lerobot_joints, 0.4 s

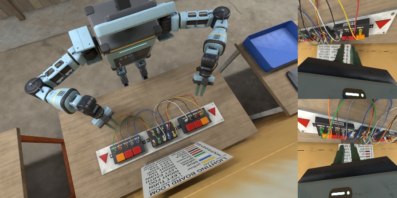R joints 100 72 -73 125 74 -60 26, 504 -270 1069, 57 32 -75, -49 87 -1, 20. L joints 129 70 -108 119 81 -48 23, 527 275 1068, 56 -34 -75, 51 86 0, 20. Torso joints 459. Base. Camera 689 -137 1885, -30 13 -95, 40 91 0
{"right_j1.pos": 100.2, "right_j2.pos": 71.9, "right_j3.pos": -73.4, "right_j4.pos": 124.8, "right_j5.pos": 74.1, "right_j6.pos": -60.5, "right_j7.pos": 26.5, "right_grip.pos": 18, "left_j1.pos": 129.2, "left_j2.pos": 69.7, "left_j3.pos": -107.5, "left_j4.pos": 119.0, "left_j5.pos": 81.0, "left_j6.pos": -48.4, "left_j7.pos": 23.3, "left_grip.pos": 18, "t1.pos": 459.3, "forward.pos": 0.0, "left.pos": 0.0, "turn_left.pos": 0.0}

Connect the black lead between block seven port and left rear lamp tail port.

{"right_j1.pos": 98.1, "right_j2.pos": 82.4, "right_j3.pos": -71.2, "right_j4.pos": 122.7, "right_j5.pos": 83.7, "right_j6.pos": -56.5, "right_j7.pos": 13.0, "right_grip.pos": 18, "left_j1.pos": 130.1, "left_j2.pos": 76.0, "left_j3.pos": -106.5, "left_j4.pos": 121.6, "left_j5.pos": 83.9, "left_j6.pos": -50.5, "left_j7.pos": 18.2, "left_grip.pos": 18, "t1.pos": 459.3, "forward.pos": 0.0, "left.pos": 0.0, "turn_left.pos": 0.0}
